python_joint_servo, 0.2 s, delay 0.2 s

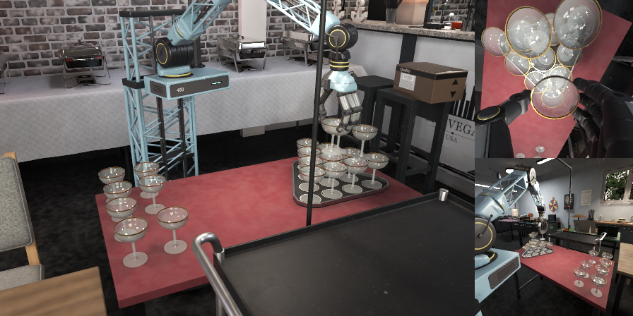R joints 0 48 14 72 -12 61 17, 873 109 277, 0 0 -100, 100 -3 0, 82, tips 0 -51 176, 30 44 179, 0 55 178, -30 45 178. Torso joints 551. Base. Camera 1633 -997 689, -70 61 -39, 66 75 -1
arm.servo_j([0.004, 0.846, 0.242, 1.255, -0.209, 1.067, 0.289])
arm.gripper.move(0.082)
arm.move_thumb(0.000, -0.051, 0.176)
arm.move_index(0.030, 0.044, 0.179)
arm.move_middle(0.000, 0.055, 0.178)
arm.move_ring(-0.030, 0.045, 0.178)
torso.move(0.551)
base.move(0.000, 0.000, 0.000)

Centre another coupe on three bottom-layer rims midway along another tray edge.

arm.servo_j([-0.047, 0.894, 0.233, 1.199, -0.207, 1.067, 0.352])
arm.gripper.move(0.067)
arm.move_thumb(0.000, -0.043, 0.175)
arm.move_index(0.030, 0.040, 0.178)
arm.move_middle(0.000, 0.049, 0.178)
arm.move_ring(-0.030, 0.042, 0.178)
